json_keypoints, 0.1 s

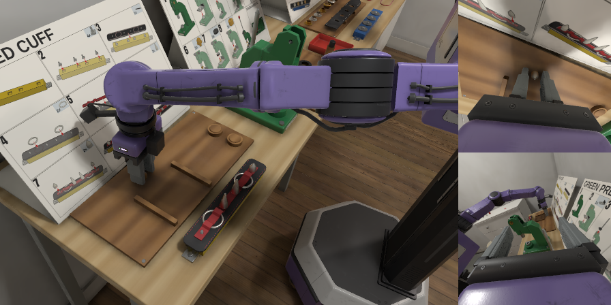R 563 -84 276, 2 100 -7, 98 -3 -22, 94. L 609 482 26, 0 0 -100, 7 -100 0, 27. Camera 303 857 574, 23 -67 -71, -91 -41 10
{"right": {"points": [560.9, -203.4, 284.2, 507.4, -81.8, 288.1, 618.7, -85.6, 263.5]}, "left": {"points": [609.5, 481.1, 145.7, 611.1, 458.1, 25.7, 607.8, 505.0, 25.8]}}

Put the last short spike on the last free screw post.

{"right": {"points": [560.8, -203.5, 284.3, 507.3, -81.9, 288.2, 618.6, -85.7, 263.6]}, "left": {"points": [609.6, 481.2, 145.7, 610.2, 471.7, 25.6, 608.8, 491.7, 25.7]}}
